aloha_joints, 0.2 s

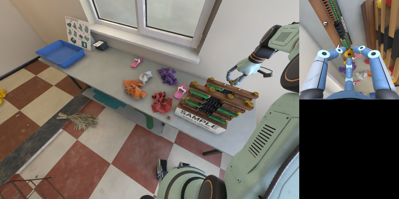R joints 22 31 72 5 69 -134, 537 -212 315, 2 2 -100, -34 94 1, 22, tips 0 -18 147, 16 10 147, -17 10 147. Torso joints 277. Base. Camera 41 220 774, 54 8 -84, 14 -99 0
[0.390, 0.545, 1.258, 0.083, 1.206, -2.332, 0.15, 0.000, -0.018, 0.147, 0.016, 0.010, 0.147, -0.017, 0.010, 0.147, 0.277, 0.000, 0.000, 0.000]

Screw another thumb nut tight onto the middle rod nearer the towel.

[0.387, 0.627, 1.134, 0.081, 1.249, -2.325, 0.05, 0.000, -0.007, 0.142, 0.003, 0.002, 0.141, -0.004, 0.002, 0.141, 0.277, 0.000, 0.000, 0.000]
